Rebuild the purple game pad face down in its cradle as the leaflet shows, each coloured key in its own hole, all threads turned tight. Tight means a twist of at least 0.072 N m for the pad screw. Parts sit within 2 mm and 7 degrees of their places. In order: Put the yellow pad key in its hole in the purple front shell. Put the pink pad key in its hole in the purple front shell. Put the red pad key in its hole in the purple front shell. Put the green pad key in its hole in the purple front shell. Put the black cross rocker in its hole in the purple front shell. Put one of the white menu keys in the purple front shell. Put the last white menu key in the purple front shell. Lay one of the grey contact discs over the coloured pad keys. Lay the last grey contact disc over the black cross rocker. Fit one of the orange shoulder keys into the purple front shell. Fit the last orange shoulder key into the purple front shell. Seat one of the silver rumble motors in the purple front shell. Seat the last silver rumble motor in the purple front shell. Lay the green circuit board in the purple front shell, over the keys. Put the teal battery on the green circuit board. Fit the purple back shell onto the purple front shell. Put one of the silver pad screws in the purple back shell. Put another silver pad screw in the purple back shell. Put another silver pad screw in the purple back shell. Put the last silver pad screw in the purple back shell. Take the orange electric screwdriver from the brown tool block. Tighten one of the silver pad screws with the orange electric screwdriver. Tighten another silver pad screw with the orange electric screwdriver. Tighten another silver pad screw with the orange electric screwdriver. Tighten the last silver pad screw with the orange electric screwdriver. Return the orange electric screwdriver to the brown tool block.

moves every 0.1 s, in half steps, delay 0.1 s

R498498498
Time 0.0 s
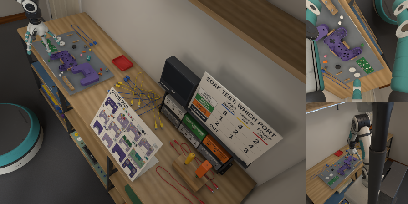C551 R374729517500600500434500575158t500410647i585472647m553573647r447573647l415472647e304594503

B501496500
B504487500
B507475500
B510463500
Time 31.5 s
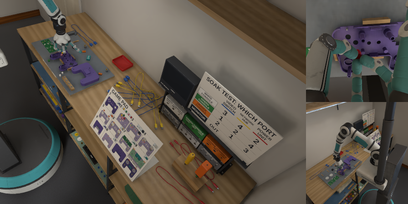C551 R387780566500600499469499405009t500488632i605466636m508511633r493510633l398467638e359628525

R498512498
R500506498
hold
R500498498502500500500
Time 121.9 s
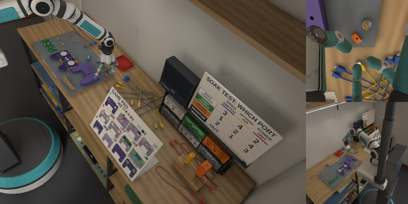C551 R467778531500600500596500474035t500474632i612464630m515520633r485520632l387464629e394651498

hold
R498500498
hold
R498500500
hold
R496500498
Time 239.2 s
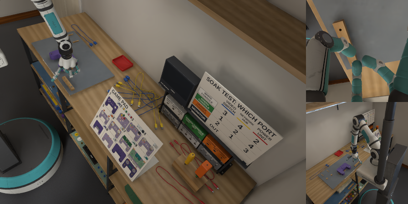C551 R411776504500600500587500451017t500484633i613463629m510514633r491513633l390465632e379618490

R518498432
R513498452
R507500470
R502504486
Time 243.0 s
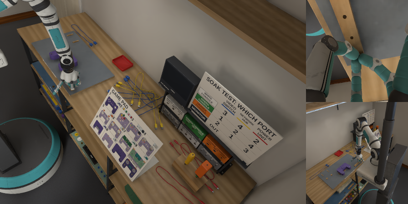C551 R414788493500600500587500450004t500491633i610464632m507508633r493507633l391465633e388627485

Ri497501503
Rr502499499l501500501
R500496498l504502503
R500488498
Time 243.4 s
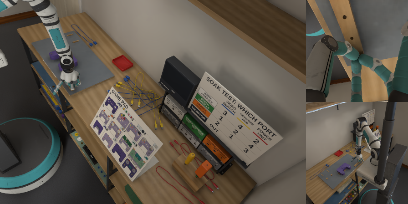C551 R414788493500600500587500450004t500491633i607465634m507508633r493507633l393465634e388627485

R498474500i499500500l502501502
R496458510r503498498l503501502
R491446526i498500501l502500501
R489450552i496501503l500499500
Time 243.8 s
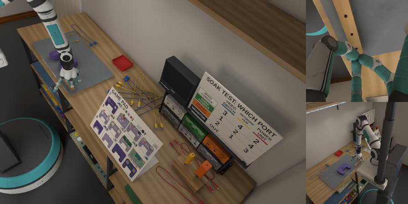C551 R414780496500600500587500450004t500491632i606466635m507508633r493507633l398467638e383620485

R484462576l501500500
R482480588
R479492591l500500499
R479498591l500501500
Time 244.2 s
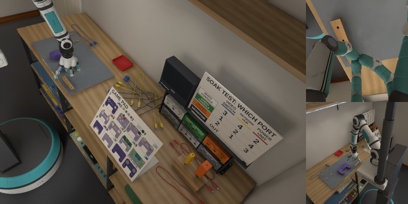C551 R410775512500600499587499450004t500491632i602467638m507508633r493507633l399467638e377617493

R479498591
R479498591
R481498592
R482498588
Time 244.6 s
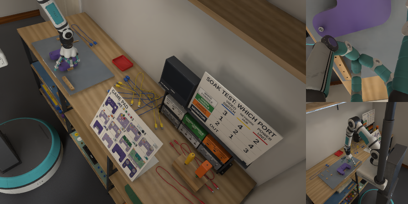C551 R406774536500600499587499450004t500491632i602467638m507508633r493507633l399468638e371620507

R482498584
R484498574
R486498558
R491498540
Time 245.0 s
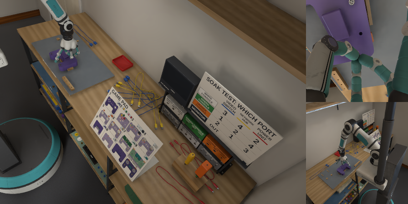C551 R402775551500600499587499450004t500491632i602467638m507508633r493507633l399468638e367623514

R495500526
R498504512
R500506500
R500504498
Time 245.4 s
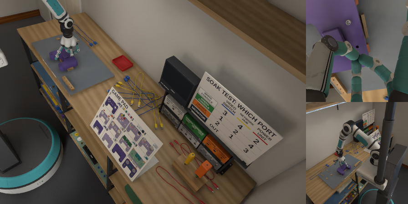C551 R401776556500600499587500450004t500491632i602467638m507508633r493507633l399468638e366625517

R500502498
hold
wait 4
R500498496
hold
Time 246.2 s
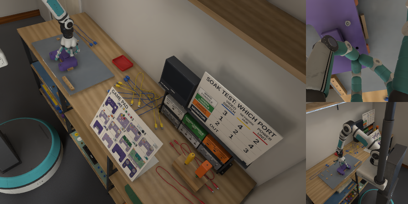C551 R401776556500600500587500450004t500491632i602467638m507508633r493507633l399468638e366626518

R500498496
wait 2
R500506498
R500516498
R500518498
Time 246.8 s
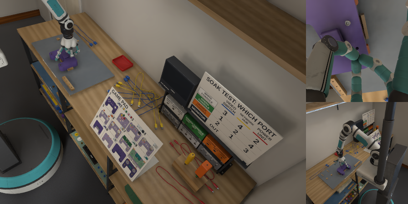C551 R401778556500600500587500450004t500491632i602467638m507508633r493507633l399468638e367627518

R500512496
R500506496
R502502496
R502500498
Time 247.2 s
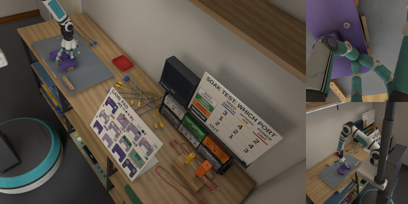C551 R402780556500600500587500450004t500491632i602467638m507508633r493507633l399468638e368629519

hold
R498500500
R496500498
hold
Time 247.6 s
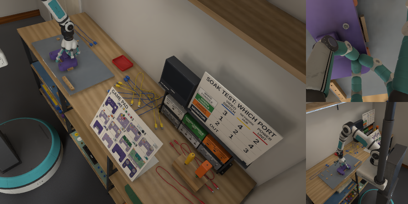C551 R401780556500600500587500450004t500491633i602467638m507508633r493507633l399468638e368629519

hold
R500498496
hold
R500500498
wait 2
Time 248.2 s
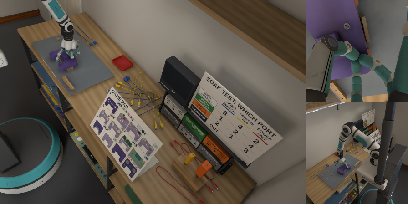C551 R401781556500600500587500450004t500491633i602467638m507508633r493507633l399468638e368629519

hold
Rt500501499m499499499r501499499
Rt500499500m500499500r500499500
Rm500501500r500501500
Rt500499500m501501500r499501500
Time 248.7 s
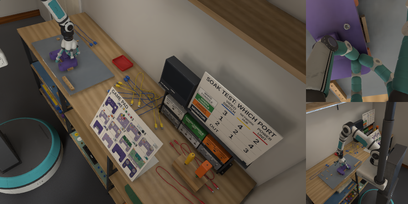C551 R401781556500600500587500450004t500491633i602467638m507508633r493507633l399468638e368629519

Rt500497500i503499498m501503500r499503500l497499498
Rt500494500i507498495m503505500r497505500l493497495
Rt500494500i508498493m502504500r498505500l491497493
Ri507498494l493497494
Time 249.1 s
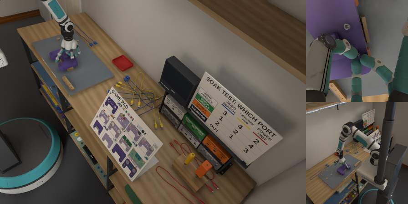C551 R401781556500600500587500450014t500486633i608465633m510512633r491511633l393465634e368629519

Rm500501500l495498496
Ri502499498l497499497
Ri504499496
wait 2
R500484498
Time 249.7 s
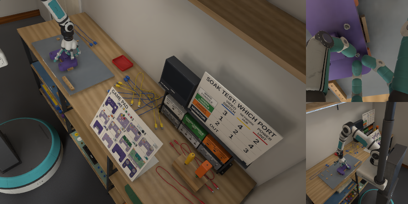C551 R401781556500600500587500450016t500484633i609465633m510513633r490513633l388464630e368629519

R500470498
R500468496
R500472496
R500482498
